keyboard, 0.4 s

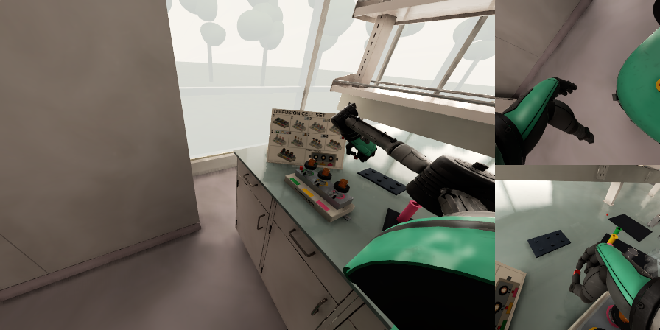R 474 318 597, 19 91 38, 89 0 -45, 3, tips 18 33 107, 19 58 108, 7 44 68, -10 41 60, -21 40 55. L -308 921 -179, -7 98 -19, 47 -14 -87, 96, tips 15 12 123, 21 -106 124, 4 -106 125, -13 -107 122, -28 -104 102. Base. Head -32 28. Camera 1339, 3 54 84, 100 -6 0

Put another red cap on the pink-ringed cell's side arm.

R> w1 x3 B -17 18 1.2
